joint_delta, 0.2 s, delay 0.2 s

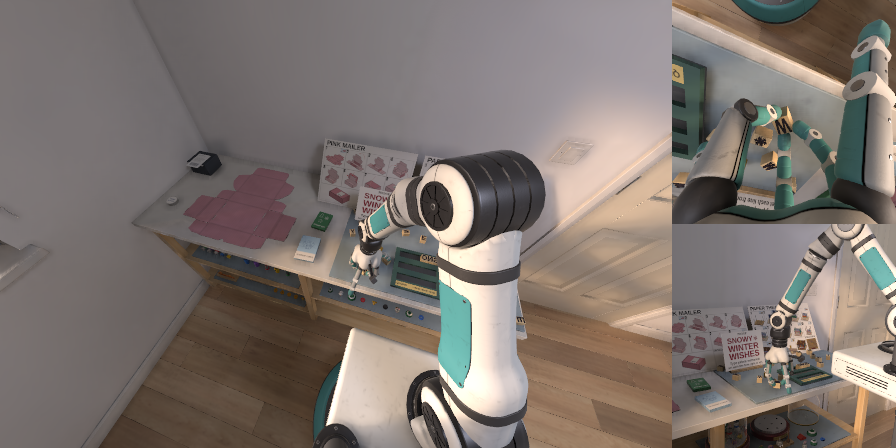R joints -32 30 123 0 27 -27, 428 226 46, 0 0 -100, 52 86 0, 25, tips 0 -19 146, 105 -34 136, 11 15 146, -13 19 147, -102 -33 137. Torso joints 688. Base. Camera 14 211 827, 59 19 -78, 30 -95 0

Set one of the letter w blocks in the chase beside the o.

R572468481512566509485t500504499i500500500m498499499r504493497l503501502
